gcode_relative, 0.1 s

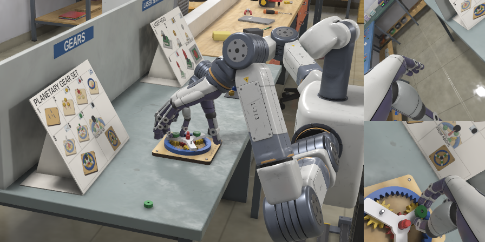R 532 -202 53, 0 0 -100, 84 54 0, 25, tips 14 26 124, 23 67 125, 6 67 125, -10 40 66, -21 39 59. L 322 457 339, 0 0 -100, -100 0 0, 96, tips 15 12 123, 21 -106 124, 4 -106 125, -13 -107 122, -28 -104 102. Camera 42 1581 828, 24 -90 -37, -96 -27 5

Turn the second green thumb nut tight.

T1 G91 G1 X0.0 Y0.0 Z0.0 A0.0 B0.0 C-2.0 S17.6
T1 M100 (thumb) 0.0 3.0 0.0
T1 M100 (index) 0.0 -2.0 0.0
T1 M100 (middle) 0.0 -3.0 0.0
